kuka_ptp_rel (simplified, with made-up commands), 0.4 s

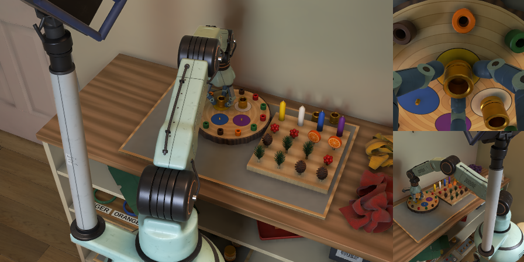R joints -14 56 60 -2 57 65, 626 161 61, 1 0 -100, 64 -77 0, 37, tips 0 -26 146, 23 13 146, -23 13 146. Torso joints 296. Base. Camera -690 -456 1258, 64 35 -68, 45 -89 -4

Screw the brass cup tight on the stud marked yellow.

PTP_REL {A1 0.01, A2 -0.07, A3 0.18, A4 0.04, A5 -0.21, A6 -48.15}
GRIP(36.5)
